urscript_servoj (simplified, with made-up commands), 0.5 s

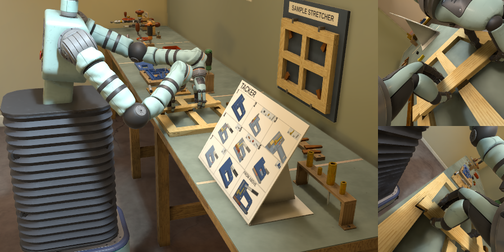R joints 36 35 -24 108 106 -105 -11, 429 -111 44, 0 0 -100, -5 100 0, 27, tips 13 19 104, 17 58 105, 3 59 105. L joints 73 5 -40 48 97 -83 -22, 548 -107 46, -8 -1 -100, -4 100 0, 27, tips 13 -19 104, 17 -58 105, 3 -58 105. Torso joints 211. Base. Camera -15 -1864 693, 26 89 -37, 96 -28 0
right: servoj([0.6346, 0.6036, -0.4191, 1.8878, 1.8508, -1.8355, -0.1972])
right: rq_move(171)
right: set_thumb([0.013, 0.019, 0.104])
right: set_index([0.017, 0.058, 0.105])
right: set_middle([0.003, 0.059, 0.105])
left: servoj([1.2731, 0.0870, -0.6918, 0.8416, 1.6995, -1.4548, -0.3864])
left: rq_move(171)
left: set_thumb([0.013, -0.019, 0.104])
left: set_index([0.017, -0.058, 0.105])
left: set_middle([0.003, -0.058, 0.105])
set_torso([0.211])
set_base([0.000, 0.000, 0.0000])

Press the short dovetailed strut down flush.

right: servoj([0.6129, 0.5766, -0.4078, 1.8845, 1.8112, -1.8350, -0.1912])
right: rq_move(218)
right: set_thumb([0.015, 0.039, 0.098])
right: set_index([0.017, 0.044, 0.101])
right: set_middle([0.004, 0.053, 0.103])
left: servoj([1.2805, 0.0670, -0.6850, 0.7858, 1.7103, -1.4551, -0.4469])
left: rq_move(219)
left: set_thumb([0.015, -0.039, 0.098])
left: set_index([0.017, -0.046, 0.101])
left: set_middle([0.003, -0.051, 0.102])
